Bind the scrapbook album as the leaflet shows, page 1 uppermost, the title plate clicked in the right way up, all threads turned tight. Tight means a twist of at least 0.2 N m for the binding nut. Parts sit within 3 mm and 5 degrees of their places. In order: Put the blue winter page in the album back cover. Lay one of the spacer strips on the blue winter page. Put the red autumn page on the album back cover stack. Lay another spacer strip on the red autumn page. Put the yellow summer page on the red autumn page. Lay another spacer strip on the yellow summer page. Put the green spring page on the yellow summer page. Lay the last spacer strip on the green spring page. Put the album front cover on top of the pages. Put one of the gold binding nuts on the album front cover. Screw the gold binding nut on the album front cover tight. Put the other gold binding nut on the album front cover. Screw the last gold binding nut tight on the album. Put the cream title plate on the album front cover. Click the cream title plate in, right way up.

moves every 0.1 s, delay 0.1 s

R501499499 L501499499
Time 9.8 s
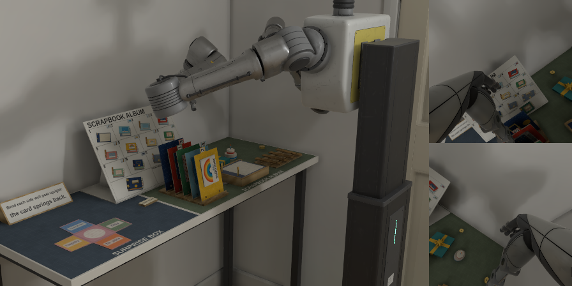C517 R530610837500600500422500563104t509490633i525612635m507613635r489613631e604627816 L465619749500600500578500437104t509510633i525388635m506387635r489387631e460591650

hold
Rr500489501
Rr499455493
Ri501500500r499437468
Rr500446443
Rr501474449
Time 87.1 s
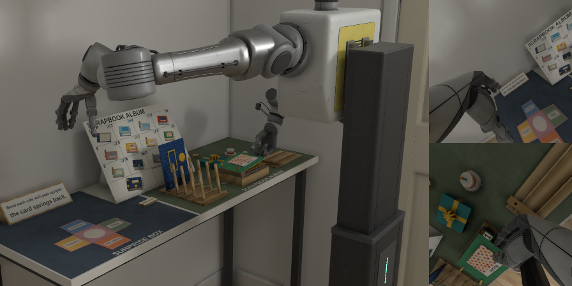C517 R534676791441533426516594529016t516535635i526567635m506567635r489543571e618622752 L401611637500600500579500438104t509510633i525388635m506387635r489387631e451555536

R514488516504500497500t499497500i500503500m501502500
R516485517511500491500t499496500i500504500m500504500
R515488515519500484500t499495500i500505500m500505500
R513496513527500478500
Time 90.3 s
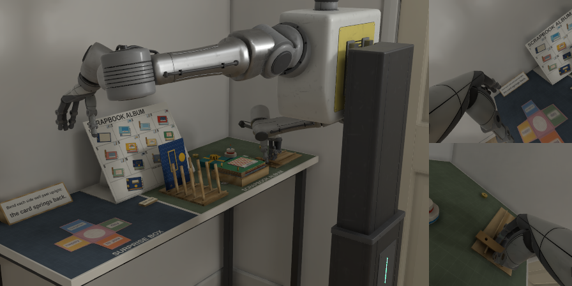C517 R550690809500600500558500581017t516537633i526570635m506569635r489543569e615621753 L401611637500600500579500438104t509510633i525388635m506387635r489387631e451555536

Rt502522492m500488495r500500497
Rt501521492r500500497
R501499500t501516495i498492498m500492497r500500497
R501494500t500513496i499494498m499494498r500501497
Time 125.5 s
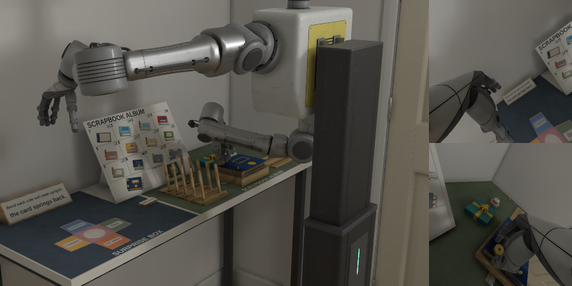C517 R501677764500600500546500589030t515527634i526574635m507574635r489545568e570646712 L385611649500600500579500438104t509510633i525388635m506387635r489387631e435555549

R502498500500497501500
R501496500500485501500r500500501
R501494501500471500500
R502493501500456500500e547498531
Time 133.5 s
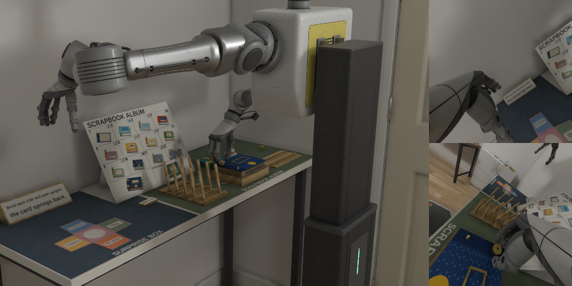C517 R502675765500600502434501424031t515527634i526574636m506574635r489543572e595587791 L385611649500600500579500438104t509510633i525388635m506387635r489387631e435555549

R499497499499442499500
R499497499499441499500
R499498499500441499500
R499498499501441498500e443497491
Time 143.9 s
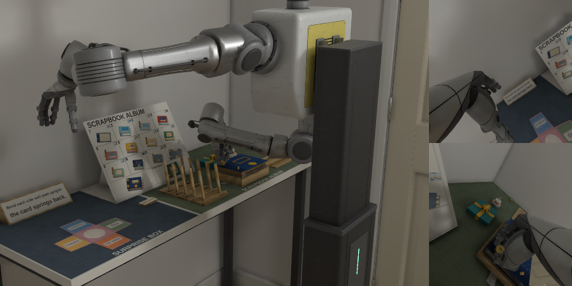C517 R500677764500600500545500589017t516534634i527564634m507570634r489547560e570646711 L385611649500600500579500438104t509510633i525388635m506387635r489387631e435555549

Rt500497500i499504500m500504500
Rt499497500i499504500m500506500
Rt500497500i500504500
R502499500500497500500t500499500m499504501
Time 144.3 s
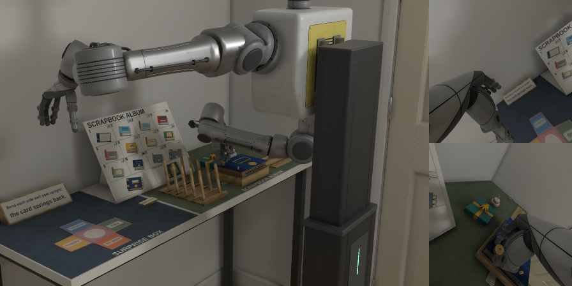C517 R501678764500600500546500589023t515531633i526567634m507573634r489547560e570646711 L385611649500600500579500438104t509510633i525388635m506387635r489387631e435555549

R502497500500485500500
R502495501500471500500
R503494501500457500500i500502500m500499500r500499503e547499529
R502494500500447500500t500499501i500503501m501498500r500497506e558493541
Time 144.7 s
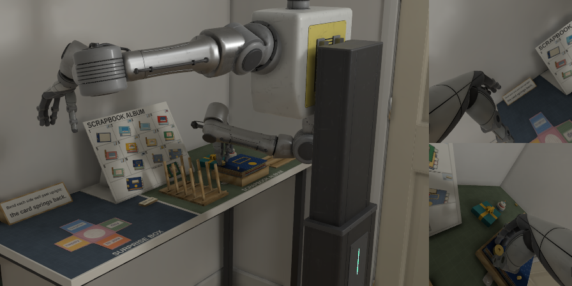C517 R501676764500600500518500598027t515530633i526569634m506577635r489547560e582646718 L385611649500600500579500438104t509510633i525388635m506387635r489387631e435555549

R502496500500443500500t500498501i500503501m501497500r500497508e561485548
R502498500499442501500i500503501r500498507e558476555
R502499500499442501500m500499500r500500505
R502498500499442501500t500499500r500500503
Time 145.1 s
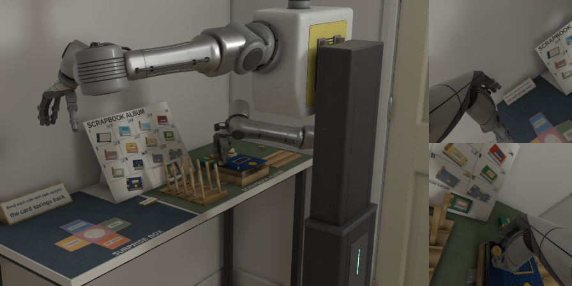C517 R501675764501600501448500585029t515528634i526573635m507574635r489543568e601640734 L385611649500600500579500438104t509510633i525388635m506387635r489387631e435555549

R501498501498442501500r500500502
R501498501498442501500e514434580
R501498501498442501500
R502498502498444501500
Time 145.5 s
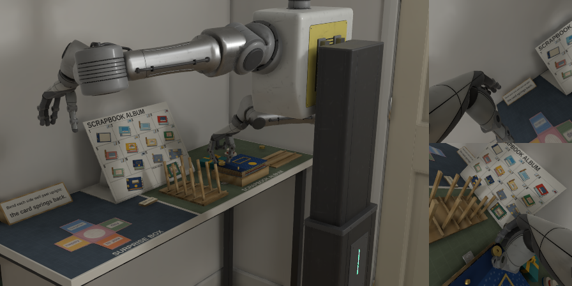C517 R501676763501600502400501505030t515527634i526574635m507574635r489543571e612611772 L385611649500600500579500438104t509510633i525388635m506387635r489387631e435555549

R502497503498447501500
R501497504499450500500e453440544
R500497504499451499500e450462527
R500497500499450499500
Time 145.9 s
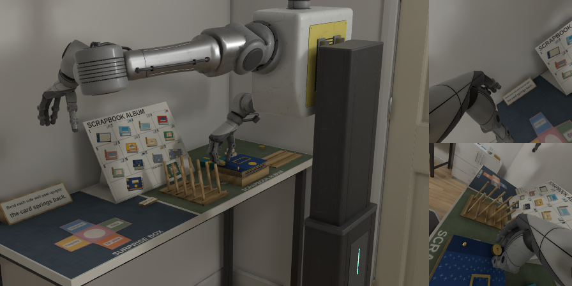C517 R502676765500600502425501434031t515527634i526574635m507574635r489543571e595587791 L385611649500600500579500438104t509510633i525388635m506387635r489387631e435555549

R499496499498448500500
R499497499498445499500
R499497499499443499500
R499498499500442499500
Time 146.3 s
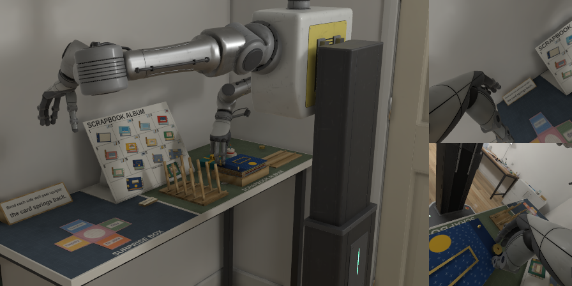C517 R502676765499600501483500401031t515527634i526574635m507574635r489543571e580586792 L385611649500600500579500438104t509510633i525388635m506387635r489387631e435555549

R499500499500441499500t501504500i500496500m500497500e443501490
R499503499501442499500t501505500i500495500m500496500
R499504499501449499500i500495500m500496500
R500505499501460498500t501504500i499496500m500496500
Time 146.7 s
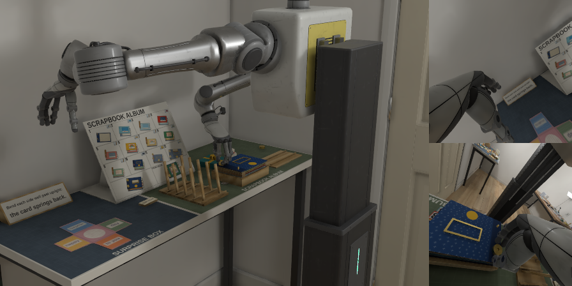C517 R501676764498600499563501422025t515530634i526571635m507571635r489543571e560587789 L385611649500600500579500438104t509510633i525388635m506387635r489387631e435554548

R500504500501475499500t500502500i499498500m500499500
R501503501501491500500t500509497i499495498m500497498r500500498
R501503501501506500500t501517494i499491497m500493497r500500497
R501503502500519500500t502521493i499489497m499492497r500500497e505501502
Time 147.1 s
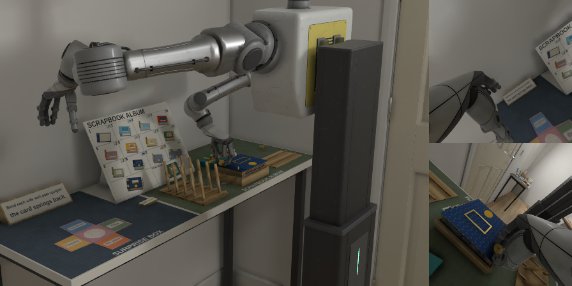C517 R501677764500600500588500452021t516533634i525569635m507569635r489543571e552587787 L385611648500600500579500438104t509510633i525388635m506387635r489387631e435554549

R501502501500533500500t501519493r500500497
R501502501500546501500t501519494m499490497r500500497
R502502501500554501500t501518494r500500497
R502502500500557501500t501518494r500501497e545503508
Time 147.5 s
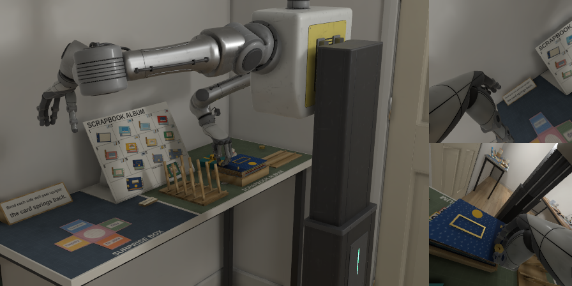C517 R501677764501600500558500418016t516536633i527567635m506568634r489543567e560588789 L385611649500600500579500438104t509510633i525388635m506387635r489387631e435555549

R501503500500557501500t501518494r500501497
R501503500500557501500t501519493r500501497
R501503501500557501500t501519493r500501497
R501503501500556502500t501519493
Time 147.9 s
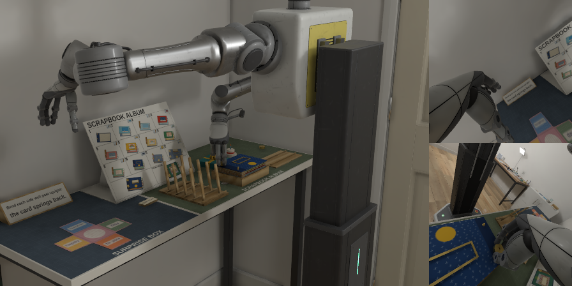C517 R501677764501600501479501402016t516535633i527566635m506568635r489544563e580588792 L385611649500600500579500438104t509510633i525388635m506387635r489387631e435555549

R501503500500555502500t501518493r500501498e553521484
R500503499500554502500t500518494r500502499e556547466
R500503499501555501500t501519493
R500502499501557501500t502520493e540573435
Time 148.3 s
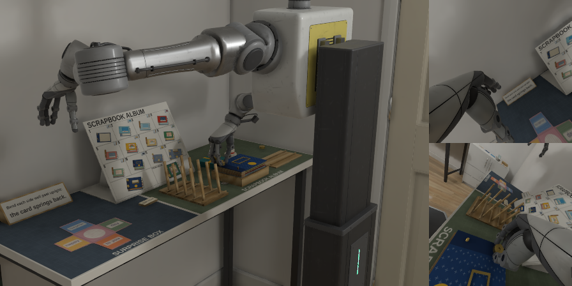C517 R501678764502600499415501447016t516535633i527566635m506567634r489546560e602596785 L385611649500600500579500438104t509510633i525388635m506387635r489387631e435555549

R500502500502553502500t501511497i498496498m500496498
R501502501502544502500t500502500i500500499m500499500r500499500
R501502501502531501500t500501500i500499500m500500499
R501502502501516500500t500500499i500500501m500500499
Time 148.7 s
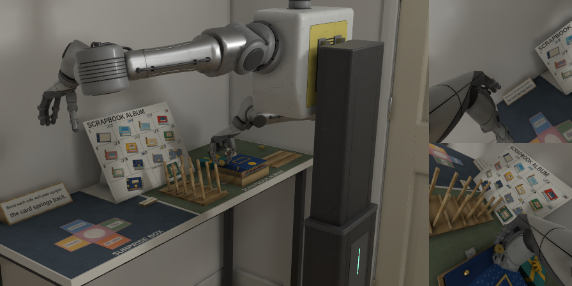C517 R501677763500600499403500522019t516533634i527567634m506569635r489547560e614625756 L385611648500600500579500438104t509510633i525388635m506387635r489387631e435555549

Rt500500499i500501500m500500499
Rt500499500i500502500m500501500
R502502501t500497500i500506500m500504501
Ri500506500
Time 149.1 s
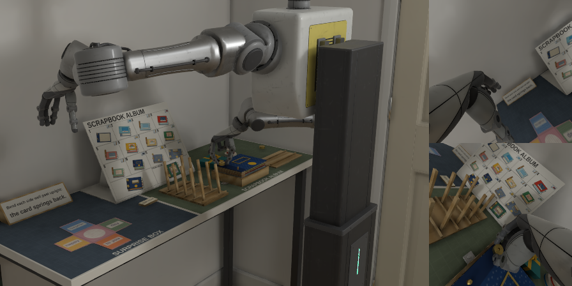C517 R501678764500600500405500530020t516532633i527567635m506569634r489546560e614626754 L385611649500600500579500438104t509510633i525388635m506387635r489387631e435555549

R501501501501494500500t499496500i500506500m500502500
R501498501500482500500t499496500
R501495501500470500500
R500493501500459500500r500499502
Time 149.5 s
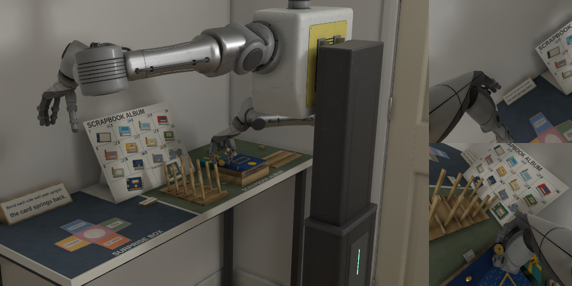C517 R501677764500600500401500513028t515529633i527574635m506572635r489546560e614618764 L385611649500600500579500438104t509510633i525388635m506387635r489387631e435555549

R501493501499452500500t500500501i499500501m500501501r500499506
R501495502499450500500t500500501r500497507
R501498503499451500500t500500501i499499500m501498500r500498509e455446543
R501501503499451499500t500503501i499495500m501495500r500499506
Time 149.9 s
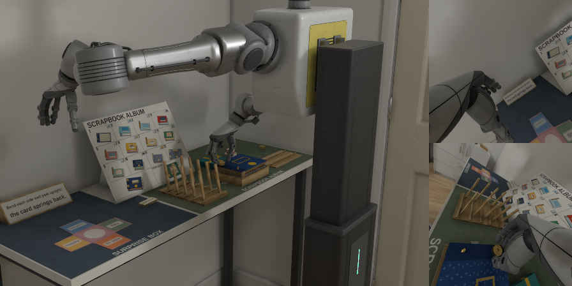C517 R501676764500600501411501454030t515528634i526574635m506573635r489544565e605598784 L385611649500600500579500438104t509510633i525388635m506387635r489387631e435555549

R500502500499453499500t501504500i500495500
R499503499498460500500t501504500i500499500m500501500
R500503499498473500500t500501500i500499500m500499500
R501502500t500505499i499496499m500497499r500500499
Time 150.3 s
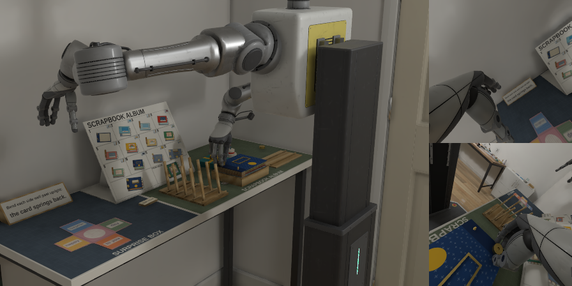C517 R501677764499600500463500407024t515531634i526573636m507570635r489543571e586589791 L385611649500600500579500438104t509510633i525388635m506387635r489387631e435554549

R501503500500503499500t500507498i499493498m500495498r500500497
R501503500500516499500t501508498m500495498
R502503500500529500500t500509497i499493498r500500497
R503503500500542500500t500509498i499493499m500496499r500500497e538512490
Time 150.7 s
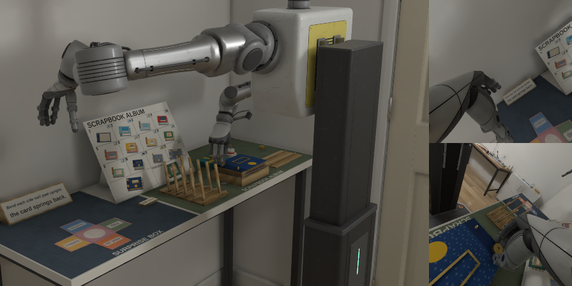C517 R501678764500600501458501409020t516533633i525571635m507567634r489543569e587589791 L385611649500600500579500438104t509510633i525388635m506387635r489387631e435555549

R503502498500550501500t500509498i499494499e548531477
R503502497499552501500t500509498i499493498m499496499r500501497e549548463
R503502496499553502500t501512497i499492498m499496499
R501502495500556502500t501514496r500501498
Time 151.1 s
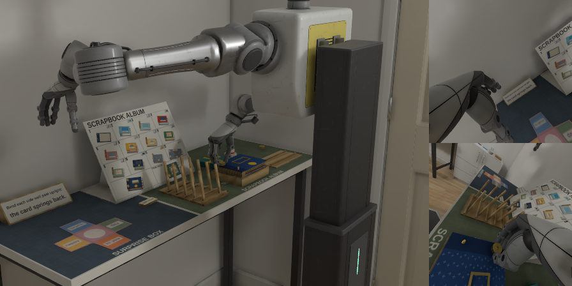C517 R501678765501600500411501455017t516534633i526570635m507565634r489544566e605600783 L385611649500600500579500438104t509510633i525388635m506387635r489387631e435555548

R500502497501557501500t501511497i499493498
R501502499501549501500t500504499i499498499m500498499r500500501
R501502501502537501500t500500499i499501500m500498499
R501502502502521500500t500499500i500504501
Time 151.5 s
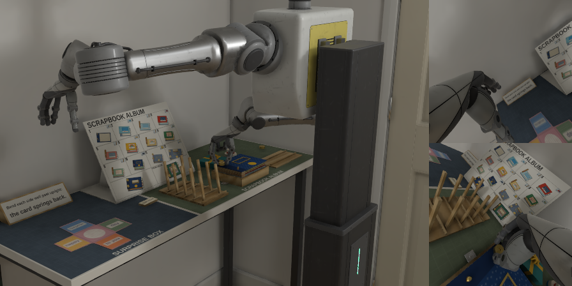C517 R501677763500600499404501530018t516534634i526567635m506568635r489545564e613626755 L385611648500600500579500438104t509510633i525388635m506387635r489387631e435555549

R502502501501508500500i500504501m500498499
Rt500499500m500499499
Rt500497500i500506500m500501499
Ri500506500m500501499
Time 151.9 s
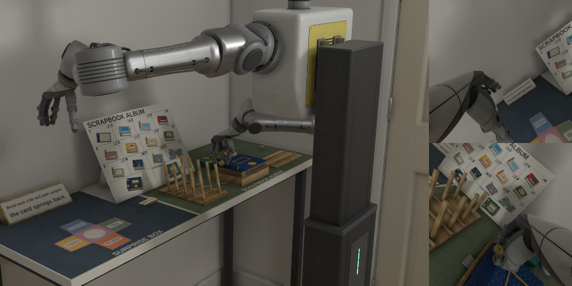C517 R501677764500600500411500546021t516532633i525570635m506568635r489545565e612632747 L385611649500600500579500438104t509510633i525388635m506387635r489387631e435555549

Rt499496500i500507500
hold
Rt499496501i500504501
R501501500500499500500i501503501
